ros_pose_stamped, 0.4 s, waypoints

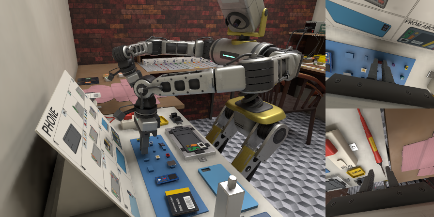R 465 -157 87, -34 4 -94, -11 -99 0, 33. L 562 165 25, 7 -2 -100, -10 -99 1, 12. Base. Camera 743 719 409, -38 -84 -39, -91 41 0
right_pose: {position: {x: 0.4651, y: -0.1572, z: 0.0871}, orientation: {x: -0.983, y: 0.054, z: 0.174, w: 0.010}}
right_gripper: {position: 0.0330}
left_pose: {position: {x: 0.5620, y: 0.1648, z: 0.0252}, orientation: {x: 0.998, y: -0.051, z: 0.034, w: 0.007}}
left_gripper: {position: 0.0124}
base: {forward: 0.0000, left: 0.0000, turn_left: 0.000}

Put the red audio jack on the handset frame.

left_pose: {position: {x: 0.5620, y: 0.1648, z: 0.0282}, orientation: {x: 0.998, y: -0.051, z: 0.034, w: 0.007}}
left_gripper: {position: 0.0114}
base: {forward: -0.0002, left: 0.0000, turn_left: 0.000}
